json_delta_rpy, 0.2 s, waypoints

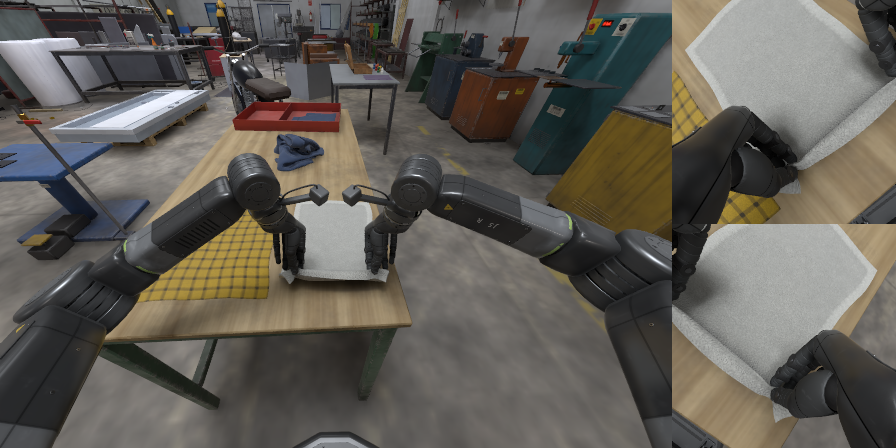R 475 -89 860, -46 6 -88, 88 17 -45, 0, tips 15 40 125, 22 53 126, 4 53 124, -13 47 122, -27 49 109. L 475 84 862, -46 -5 -89, -88 18 45, 0, tips 15 -37 125, 21 -52 126, 4 -52 124, -13 -47 121, -28 -49 109. Base. Camera 167 -1 1268, 74 -1 -67, -1 -100 0

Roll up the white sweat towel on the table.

{"right": {"position": {"x": 22.5, "y": 0.7, "z": -3.2}, "rotation": {"roll": 0.1, "pitch": 8.6, "yaw": 0.0}, "thumb": {"thumb_x": 2.0, "thumb_y": 23.4, "thumb_z": -10.2}, "index": {"index_x": -2.1, "index_y": -14.9, "index_z": -6.0}, "middle": {"middle_x": 0.4, "middle_y": -4.6, "middle_z": -2.2}, "ring": {"ring_x": 0.0, "ring_y": -0.1, "ring_z": 0.0}, "little": {"little_x": 0.1, "little_y": 0.0, "little_z": 0.0}}, "left": {"position": {"x": 22.6, "y": 0.7, "z": -3.2}, "rotation": {"roll": 0.1, "pitch": 8.6, "yaw": 0.0}, "thumb": {"thumb_x": 2.6, "thumb_y": -23.8, "thumb_z": -9.6}, "index": {"index_x": -1.2, "index_y": 14.6, "index_z": -6.0}, "middle": {"middle_x": 0.4, "middle_y": 4.1, "middle_z": -1.9}, "ring": {"ring_x": 0.1, "ring_y": -0.8, "ring_z": -0.3}, "little": {"little_x": 0.1, "little_y": -0.5, "little_z": 0.0}}, "base": {"forward": 0.0, "left": 0.1, "turn_left": 0.0}}
